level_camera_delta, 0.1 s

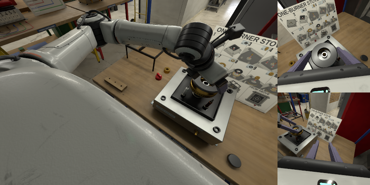R 502 188 18, 15 56 82, 98 1 -19, 42. L 283 309 291, 64 72 26, 37 0 -93, 115. Base. Camera 1301, 0 81 59, 100 0 0

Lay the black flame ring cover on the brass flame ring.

R500500500 L499503500500500500490 B500500500
